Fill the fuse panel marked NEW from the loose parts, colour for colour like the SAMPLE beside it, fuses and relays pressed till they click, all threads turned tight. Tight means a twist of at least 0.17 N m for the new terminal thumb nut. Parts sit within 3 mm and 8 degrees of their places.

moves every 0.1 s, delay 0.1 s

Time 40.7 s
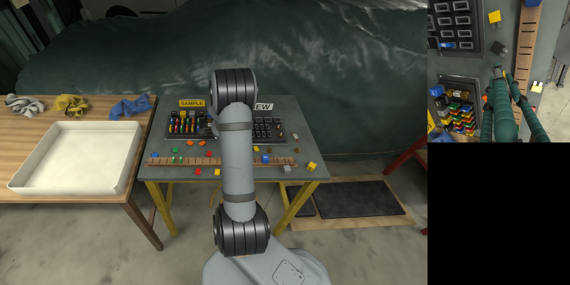C549 R518673399514595528562513422035e510560338 E500549

R500500496498543514500
R500500496498544512500
R500500496497544511500
R501500496496544511500
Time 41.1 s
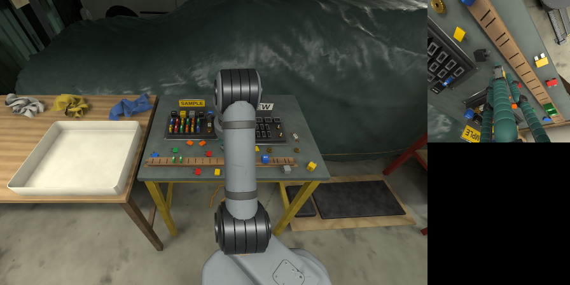C549 R518673397509598517498517402035e513561340 E500549

R501500497495544509500
R501500497495544507500
R500503496495542506500
R500505496495537505500
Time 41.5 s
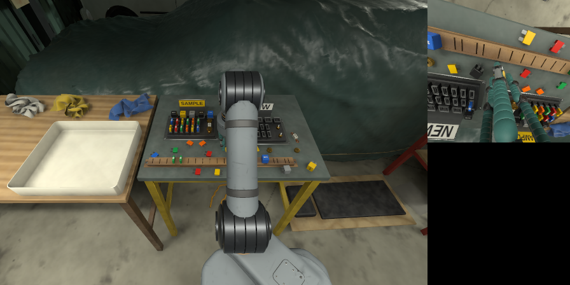C549 R519673395503600506436507423035e515564343 E500549

R501506498496526503500
R500505499498516501500
R500503499499507500500
R499501500500502500500
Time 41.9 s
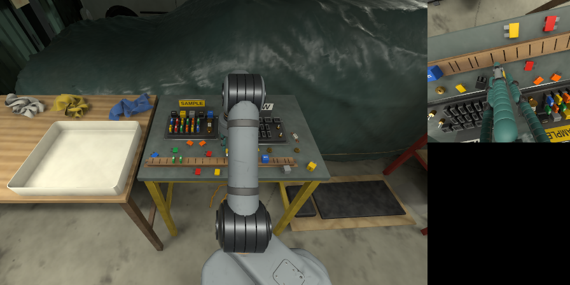C549 R519675394500600500413500450035e517567346 E500549

hold
R500500500
hold
hold
R501503499
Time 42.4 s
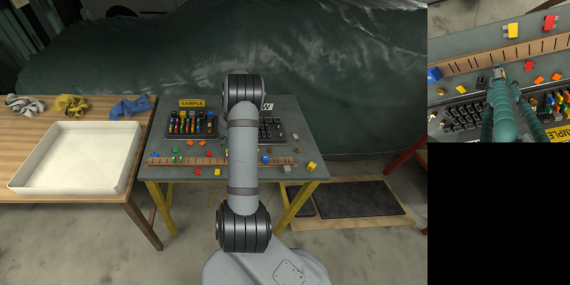C549 R519675394500600501413500451035e517567346 E500549

R501506499
R501505497499500500500
R500501494
R500496492
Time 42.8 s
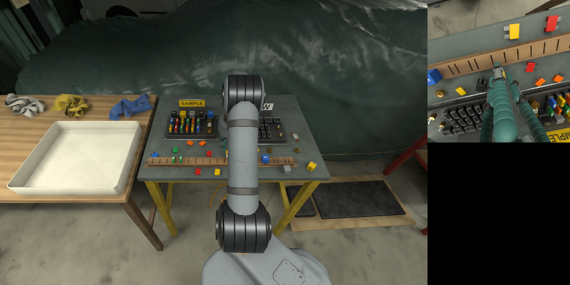C549 R519677393500600500413500450035e517568346 E500549

R500493491
R500493490
R500495488
R500497487
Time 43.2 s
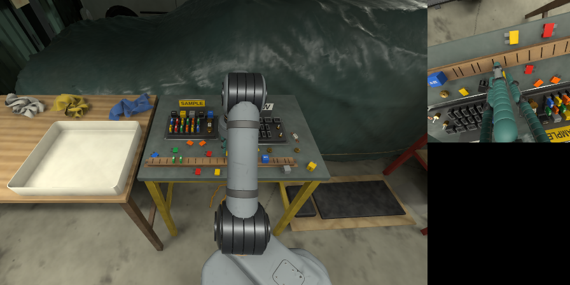C549 R519675390500600500413500450035e517565343 E500549

R500498488499500500490
R500499492
R500499497
hold
